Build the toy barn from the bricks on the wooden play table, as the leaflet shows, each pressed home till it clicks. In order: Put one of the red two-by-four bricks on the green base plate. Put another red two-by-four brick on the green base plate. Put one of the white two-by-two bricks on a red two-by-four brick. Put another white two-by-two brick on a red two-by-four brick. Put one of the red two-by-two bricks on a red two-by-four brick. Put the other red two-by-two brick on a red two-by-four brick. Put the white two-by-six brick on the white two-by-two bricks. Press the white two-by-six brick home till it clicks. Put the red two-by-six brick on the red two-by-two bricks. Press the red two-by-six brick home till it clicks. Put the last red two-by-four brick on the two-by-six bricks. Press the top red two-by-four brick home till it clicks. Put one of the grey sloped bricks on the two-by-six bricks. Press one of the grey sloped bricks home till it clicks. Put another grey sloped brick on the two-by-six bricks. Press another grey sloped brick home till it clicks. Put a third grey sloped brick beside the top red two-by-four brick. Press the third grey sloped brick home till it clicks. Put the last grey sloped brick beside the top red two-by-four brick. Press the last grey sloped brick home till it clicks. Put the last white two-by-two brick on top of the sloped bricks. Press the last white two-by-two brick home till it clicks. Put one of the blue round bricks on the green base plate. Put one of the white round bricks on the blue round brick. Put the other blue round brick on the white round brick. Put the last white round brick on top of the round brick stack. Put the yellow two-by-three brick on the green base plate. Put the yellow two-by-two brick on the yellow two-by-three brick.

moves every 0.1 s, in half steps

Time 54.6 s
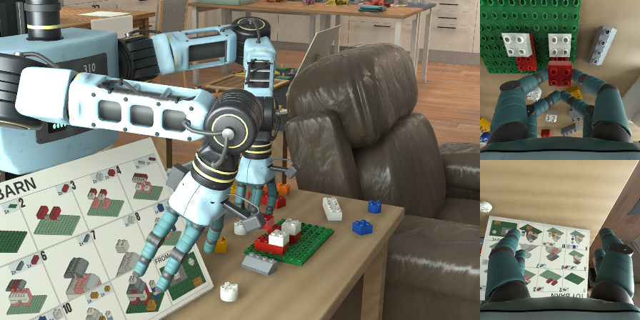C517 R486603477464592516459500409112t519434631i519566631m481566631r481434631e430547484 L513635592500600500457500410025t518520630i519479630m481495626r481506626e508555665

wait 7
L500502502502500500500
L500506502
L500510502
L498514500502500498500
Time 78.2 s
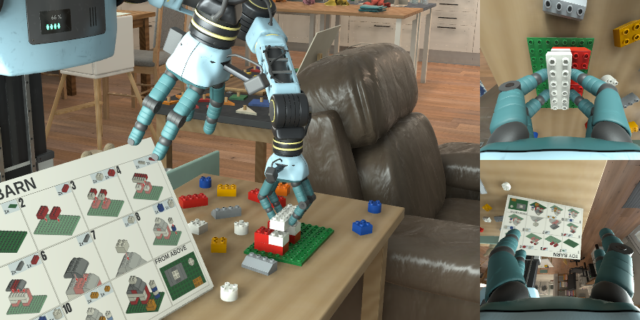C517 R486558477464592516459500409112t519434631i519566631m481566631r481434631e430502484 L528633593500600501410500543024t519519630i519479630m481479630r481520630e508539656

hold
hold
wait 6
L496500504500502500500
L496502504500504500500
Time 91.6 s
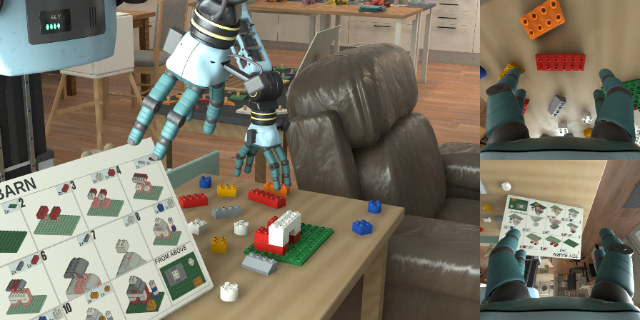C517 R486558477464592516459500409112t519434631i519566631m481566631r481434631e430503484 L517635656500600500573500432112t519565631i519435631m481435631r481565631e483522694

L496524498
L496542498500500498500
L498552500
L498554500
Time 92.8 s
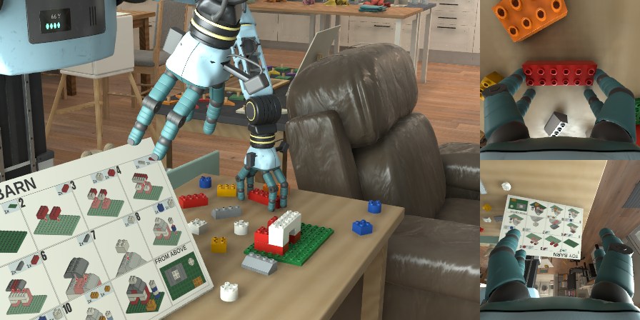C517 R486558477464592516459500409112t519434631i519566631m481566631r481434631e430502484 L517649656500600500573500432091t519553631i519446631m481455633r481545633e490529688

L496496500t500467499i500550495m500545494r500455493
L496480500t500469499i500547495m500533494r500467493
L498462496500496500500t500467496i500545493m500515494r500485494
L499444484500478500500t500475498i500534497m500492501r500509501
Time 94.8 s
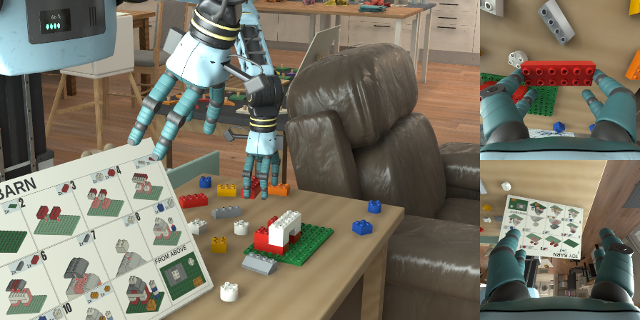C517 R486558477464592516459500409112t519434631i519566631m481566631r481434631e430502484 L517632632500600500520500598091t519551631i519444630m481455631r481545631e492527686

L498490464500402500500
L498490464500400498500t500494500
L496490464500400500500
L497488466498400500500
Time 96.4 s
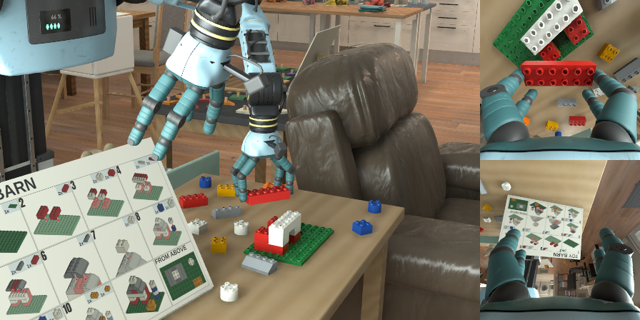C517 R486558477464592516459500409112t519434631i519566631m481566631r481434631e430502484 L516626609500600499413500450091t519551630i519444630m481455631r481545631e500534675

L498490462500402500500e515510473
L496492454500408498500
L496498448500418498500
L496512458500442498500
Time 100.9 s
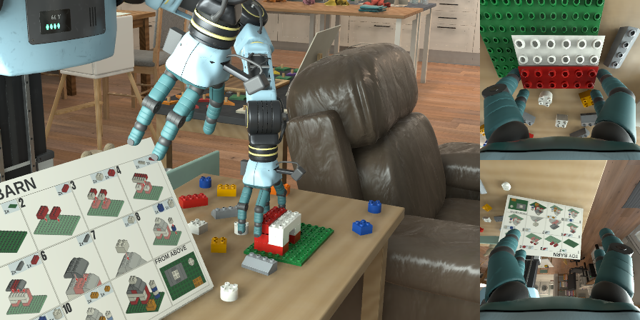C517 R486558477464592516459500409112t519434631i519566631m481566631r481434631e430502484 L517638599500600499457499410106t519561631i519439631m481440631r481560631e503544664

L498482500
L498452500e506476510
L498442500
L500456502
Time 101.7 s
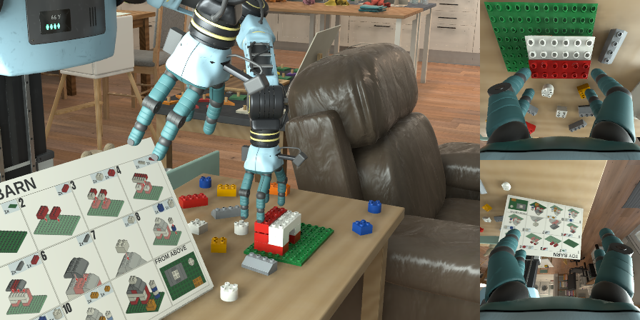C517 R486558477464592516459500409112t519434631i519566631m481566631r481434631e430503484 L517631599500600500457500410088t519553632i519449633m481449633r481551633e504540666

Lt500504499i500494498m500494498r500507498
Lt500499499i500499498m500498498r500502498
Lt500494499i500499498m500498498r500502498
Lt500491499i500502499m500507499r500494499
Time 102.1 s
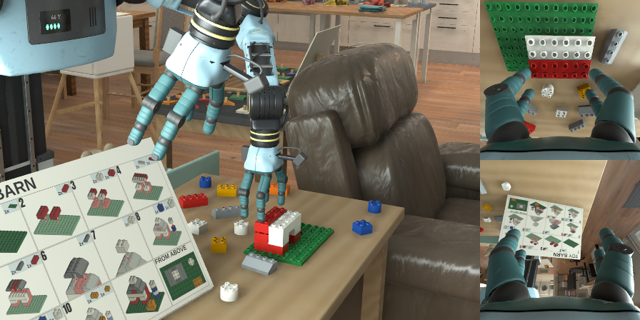C517 R486558477464592516459500409112t519434631i519566631m481566631r481434631e430502484 L517631599500600500457500410081t519548632i519450631m481450631r481550631e504540666

Lt500497499i500504499m500503499r500497499
Lt500498500i500504500m500504500r500496500
Lt500494500i500509500m500508500r500492500
Lt500495500i500505500m500505500r500495500
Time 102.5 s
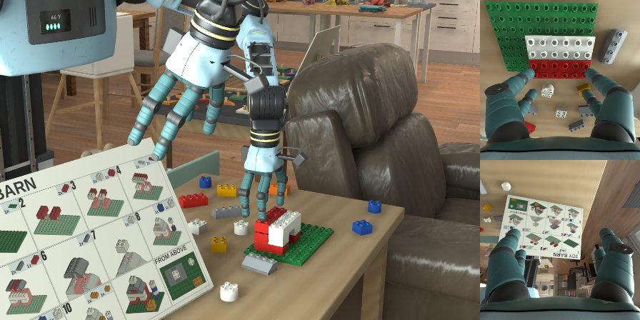C517 R486558477464592516459500409112t519434631i519566631m481566631r481434631e430503484 L517631599500600500457500410069t519542631i519457631m481457631r481543631e504540666

Lt500488500i500512500m500512500r500488500
Lt500494500
Lt500482497i500528495m500527495r500472495
Lt500499500i500502500m500502500r500498500
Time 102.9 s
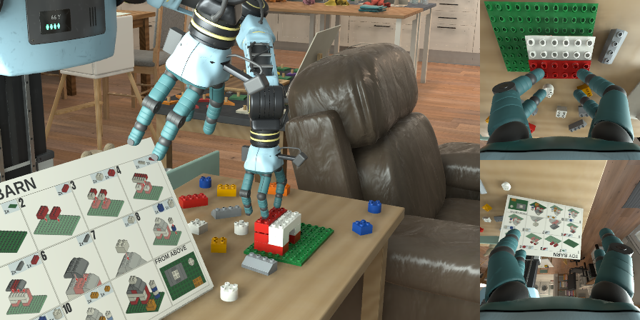C517 R486558477464592516459500409112t519434631i519566631m481566631r481434631e430503484 L517631599500600500457500410038t519528630i519475630m481474630r481525630e504540666

Lt500487498i500518496m500518496r500482496
Lt500504501i500492501m500492501r500508501
Li500493501m500493501r500507501
hold
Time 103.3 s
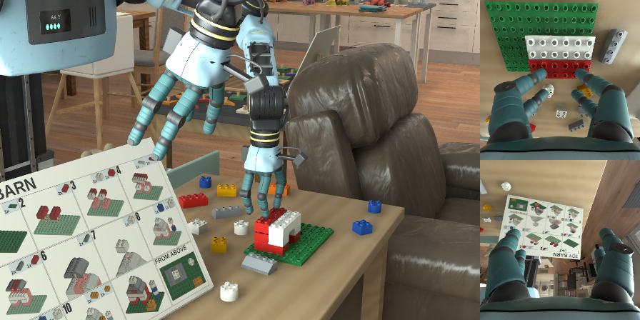C517 R486558477464592516459500409112t519434631i519566631m481566631r481434631e430503484 L517631599500600500457500410043t519530631i519471630m481471631r481529631e504540666

hold
L498500502
L498508502
L498514502
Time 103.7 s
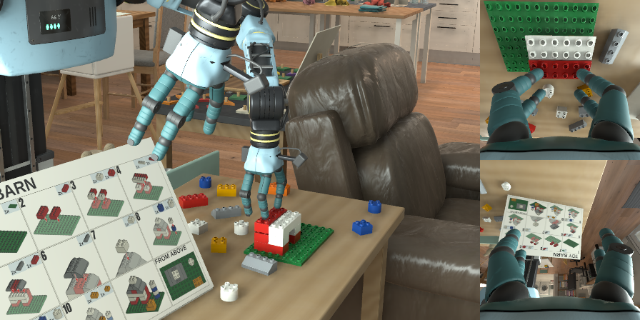C517 R486558477464592516459500409112t519434631i519566631m481566631r481434631e430503484 L517631599500600500457500410047t519532631i519468631m481468631r481532631e504540666

L498520500
L498520500
L496524500
L498528502t500502501
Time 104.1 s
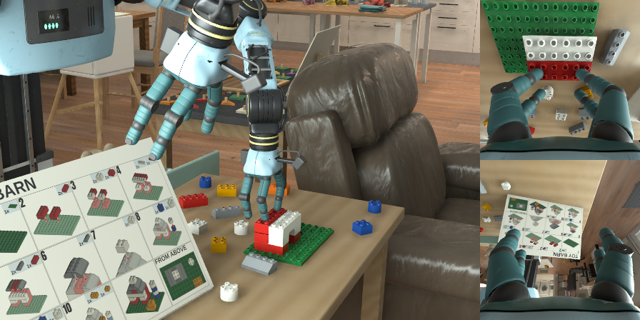C517 R485557477465592516459501409112t519434631i519566631m481566631r481434631e430503484 L517633599501600499457500410046t519530630i519468630m481468631r481532631e504541665

L498528502
Lt500504501i500500501
hold
Lt500505502i500501502
hold
Lt500506502
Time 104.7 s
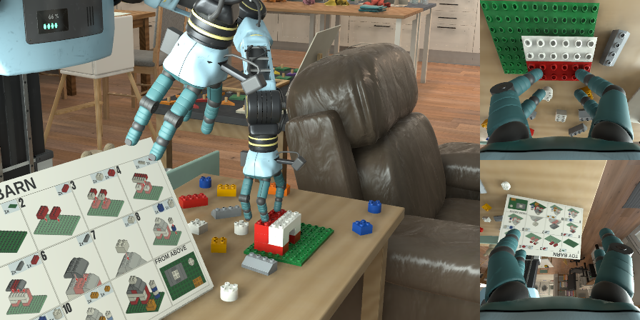C517 R485558477465592516459501409112t519434631i519566631m481566631r481434631e431503484 L517633599502600499458500409046t518530631i519468631m481468631r481532631e504541665

L498516502i500501502
L498502502t501507502
L498488500
L496472500
L485458513502510502500t500507500i500497501m500499500r500501500
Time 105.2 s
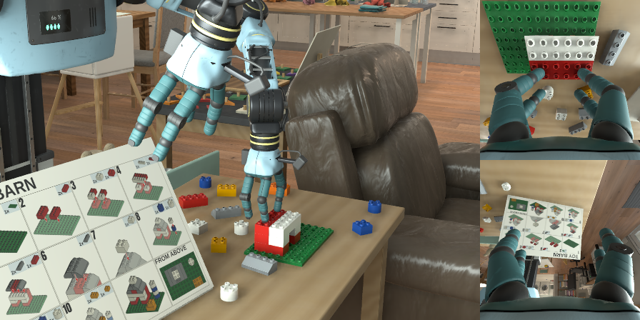C517 R486558477464592516459500409112t519434631i519566631m481566631r481434631e430503484 L517632599500600499458500409049t519535632i519469632m481468631r481532631e504541665

L466446539502524500500t500504500i500497500
L449456562500546500500t500498499i500498499
L443476574500570500500t500495499r500501500
L443496578500588502500
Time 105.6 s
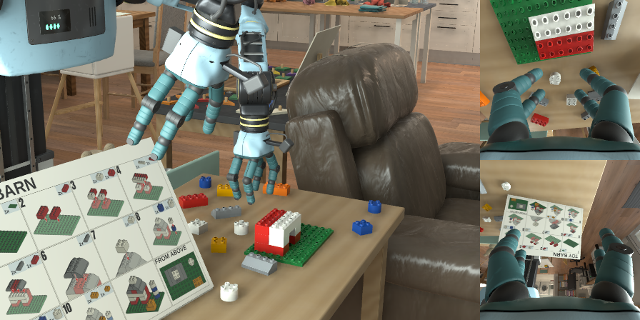C517 R486557477465592516459500409112t519434631i519566631m481566631r481434631e430502484 L511625607501600499439500421052t519535632i519467632m481468631r481532631e500535675

L443506576502596502500
L443508576502598502500
L441508576502600500500
L441508576500600500500
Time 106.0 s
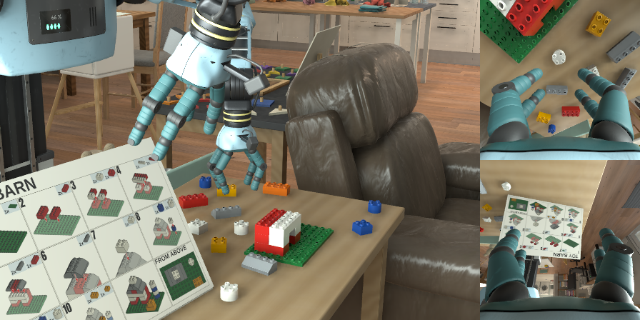C517 R486558477464592517459500409112t519434631i519566631m481566631r481434631e430503484 L501626619500600500406500466050t519533631i519467631m481467631r481533631e493531684

L441508576500600500500
L441508576500600502500
L441508576502600502500
L443508574502600500500
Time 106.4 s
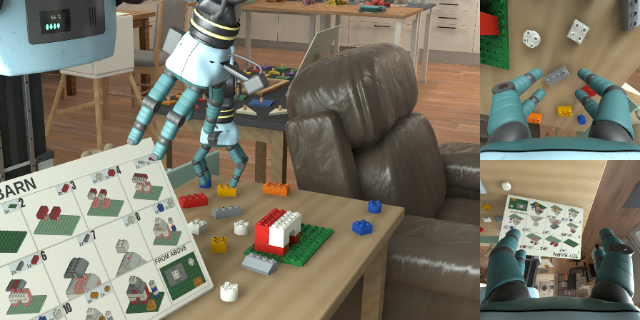C517 R486558477464592517459500409112t519434631i519566631m481566631r481434631e430503484 L492627632500600499403500523050t519533631i519467631m481467631r481533631e486525692

L443508574502600500500
L441508574500600500500
Re506502502 L441508576502600502500e453462528
L443512572502588502500
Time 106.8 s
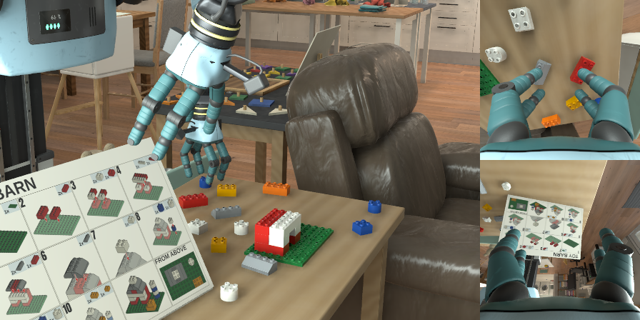C517 R486558477464592517459500409112t519434631i519566631m481566631r481434631e430503484 L482629644500600500432501573050t519533631i519467631m481467631r481533631e478518697

L451518564502568500500
L460526550500544500500
L475530531
L487526513
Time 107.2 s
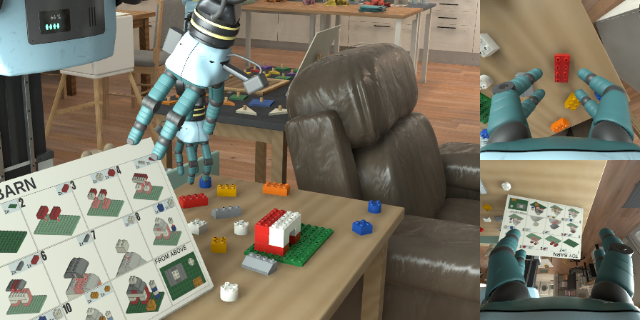C517 R486558477464592516459500409112t519434631i519566631m481566631r481434631e430503484 L476632653500600500457500590050t519533631i519467631m481467631r481533631e475516699

hold
hold
hold
hold
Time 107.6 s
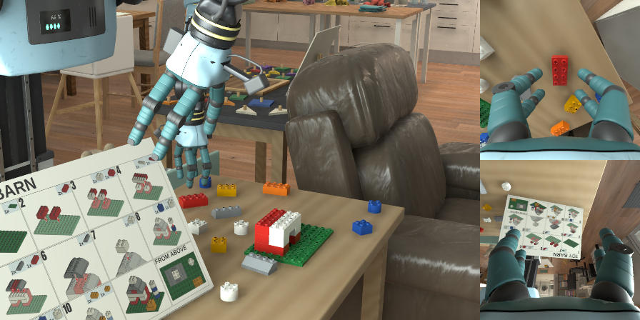C517 R486558477464592516459500409112t519434631i519566631m481566631r481434631e430503484 L475635654500600500459500591050t519533631i519467631m481467631r481533631e476517698

L498512500
L500526500
L500544500
L500552500
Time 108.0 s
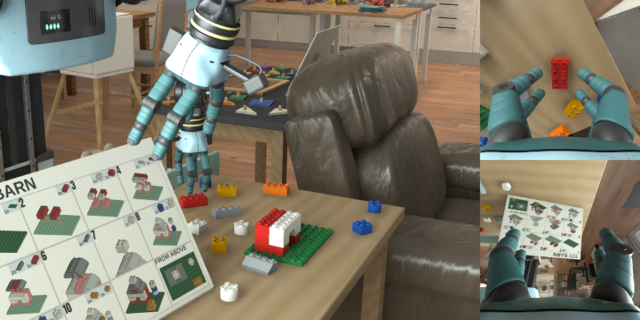C517 R486558477464592516459500409112t519434631i519566631m481566631r481434631e430503484 L475640654500600500458500591050t519533631i519467631m481467631r481533631e478520697

L500554500
L498548500t500496500i500504500m500504500r500496500
L498536500t500493499i500511498m500511499r500489499
L498526500t500496500i500505500m500504500r500496500
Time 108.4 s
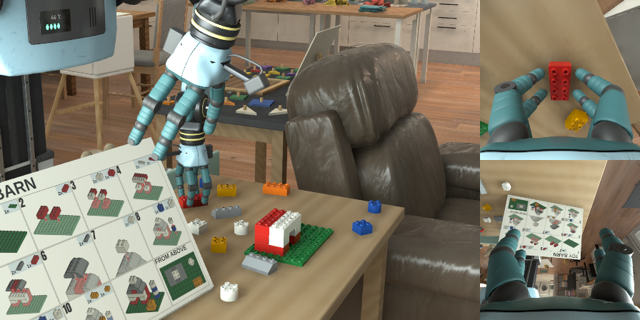C517 R486558477464592516459500409112t519434631i519566631m481566631r481434631e430503484 L476647654500600500458500591040t519528631i519472631m481473631r481527631e483527694

L498514500t500488500i500512500m500512500r500488500
Lt500496499i500505499m500505499r500495499
Lt500485495i500523492m500524492r500477492
Lt500494498i500510497m500509497r500491497
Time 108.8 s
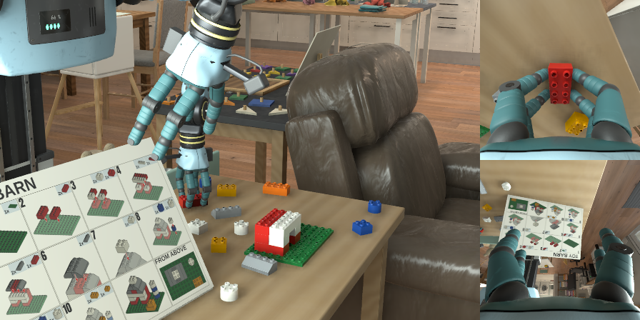C517 R486558477464592516459500409112t519434631i519566631m481566631r481434631e430503484 L476649654500600500458500591026t519522630i519479630m481479630r481522630e484528693

Lt500482494i500526489m500526489r500474489
Lt500472488i500540478m500540477r500460477
Lt500470485i500543472m500543472r500456472
L498496500
L498482500
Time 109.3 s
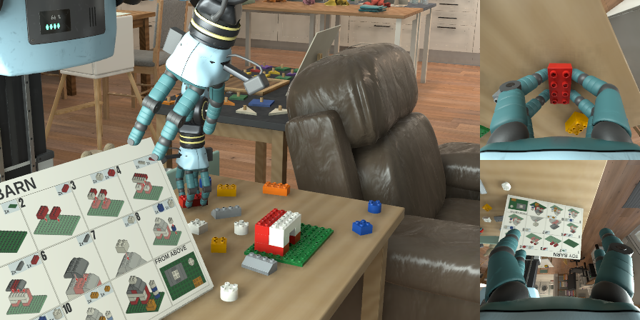C517 R486558477464592516459500409112t519434631i519566631m481566631r481434631e430503484 L476648654500600500458500591024t519520630i519479630m481480630r481520630e484528693

L500466496r500458473
L515444481500504500500
L532432459500512500500
L557436428500526500500
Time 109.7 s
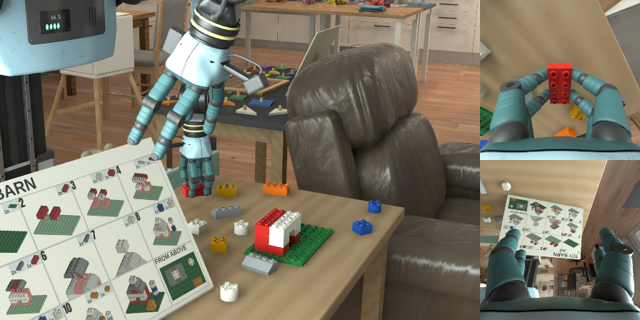C517 R486558477464592516459500409112t519434631i519566631m481566631r481434631e430503484 L479640650500600500462500592024t519520630i519479630m481480630r481520630e481523695

L576450405500540500500
L589462388500550500500
L593468382500554500500
L595468382500556500500e569536435
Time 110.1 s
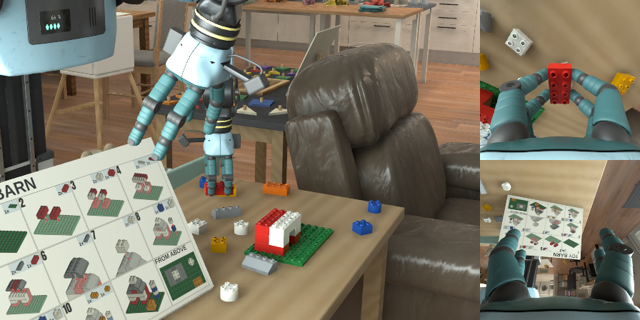C517 R486558477464592516459500409112t519434631i519566631m481566631r481434631e430503484 L494633632500600500489500599024t519520629i519479630m481480630r481520630e487527691

L595466382500556500500e571532425
L595466382500556498500
L593466382500554498500
L591468386500554498500
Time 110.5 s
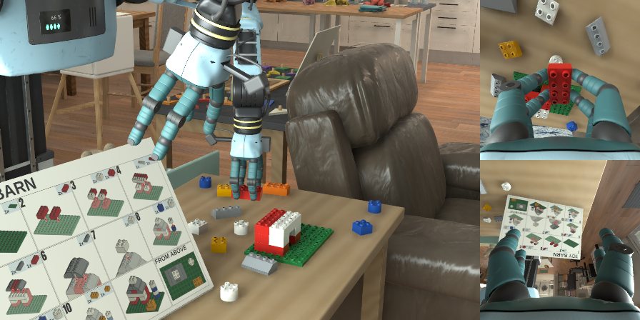C517 R486558477464592516459500409112t519434631i519566631m481566631r481434631e430503484 L510628613500600500521500598024t519520629i519479630m481480630r481520630e498532679

L589470390498550500500
L578478403498540500500
L561492421498526498500
L540510450500514498500
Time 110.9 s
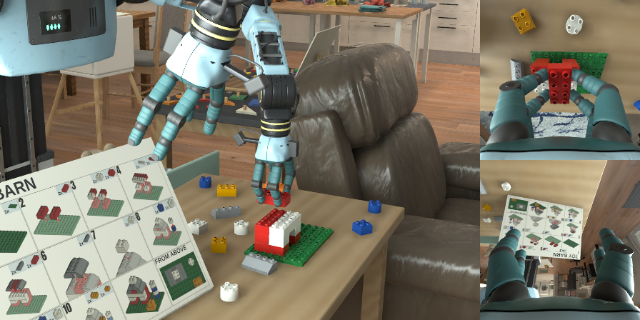C517 R486558477464592516459500409112t519434631i519566631m481566631r481434631e430502484 L523625597499600500542500591024t519520629i519479630m481480630r481520630e506534665

L519524475
L506526492
L500520498
hold
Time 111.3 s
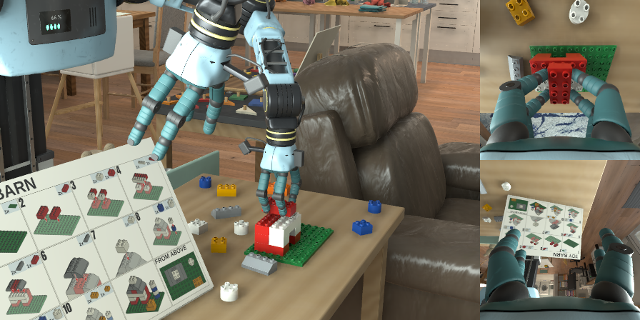C517 R486558477464592516459500409112t519434631i519566631m481566631r481434631e430502484 L525629595500600500543500590024t519520629i519479630m481480630r481520630e507537660

hold
hold
L498500502
hold
Lt499472486r500458472
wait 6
L496500498498498500500
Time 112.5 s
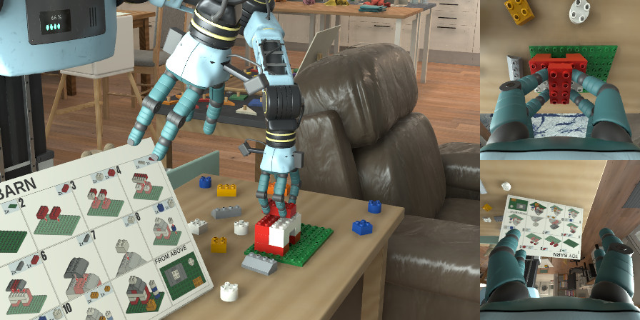C517 R486558477464592516459500409112t519434631i519566631m481566631r481434631e430502484 L525630595500600500543500590024t518520630i519480630m481480630r481520630e507537660

L496502496
L496504496498498500500
L496506498
L498506498
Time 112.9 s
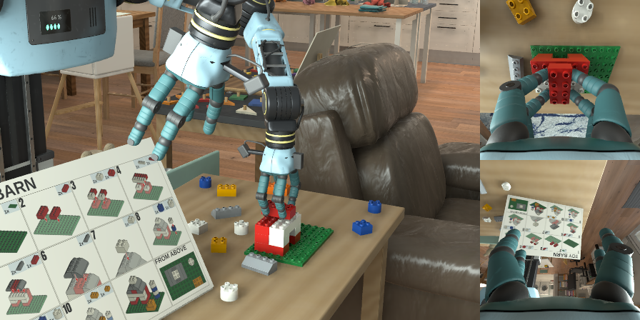C517 R486558477464592516459500409112t519434631i519566631m481566631r481434631e430502484 L525630595500600499542501591024t518520630i519480630m481480630r481520630e507538660

L498506500
L498506500
L498506500
L498506500
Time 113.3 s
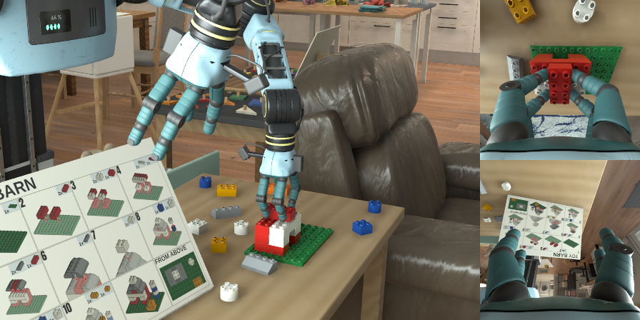C517 R486558477464592516459500409112t519434631i519566631m481566631r481434631e430502484 L525632594500600499542501591024t518520630i519480630m481480630r481520630e507538659

L498508502
L498510502t500472487m500543471
L498514502
L498510502
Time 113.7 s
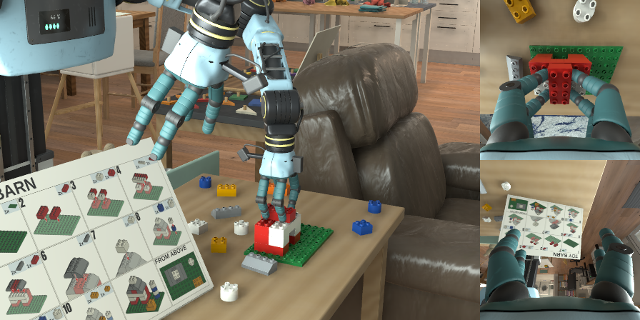C517 R486558477465592516459501409112t519434631i519566631m481566631r481434631e430503484 L525632594500600499542501591024t518520630i519480630m481480630r481520630e507538659

L498506502
hold
L498504502
hold
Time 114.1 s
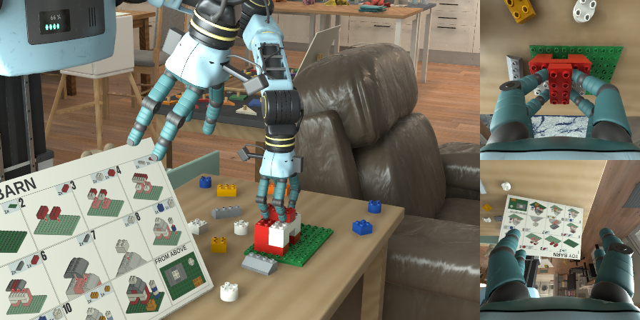C517 R486558477464592516459500409112t519434631i519566631m481566631r481434631e430503484 L525632594500600499542501591024t518520630i519480630m481480630r481520630e507538659

hold
Lt500478491i500534482m500535481r500466482
Lt500492498i500513496m500513496r500487496
Lt500501500i500499500m500499500r500501500
Lt500503500i500497500m500497500r500503500
Lt500504500i500496500m500496500r500504500
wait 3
L498500502i500498500m500498500r500502500
L498474502t500502500i500497500
